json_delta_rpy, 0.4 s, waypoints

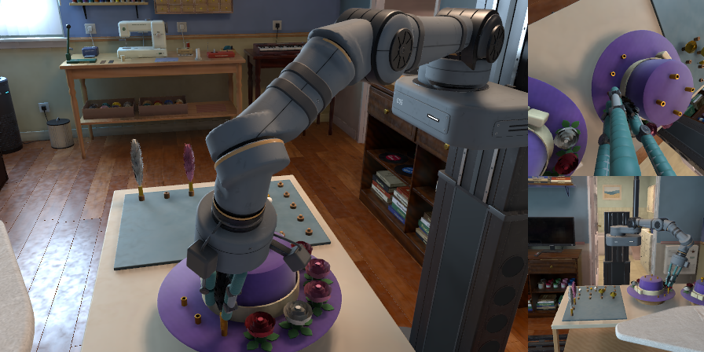R 597 296 891, 8 -34 -94, 19 -92 35, 25. Camera 652 831 1336, -20 -89 -41, -98 22 0

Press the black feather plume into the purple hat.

{"arm": {"position": {"x": 0.2, "y": 1.0, "z": -3.7}, "rotation": {"roll": 0.8, "pitch": 0.3, "yaw": 0.0}, "grip": 0.14}}
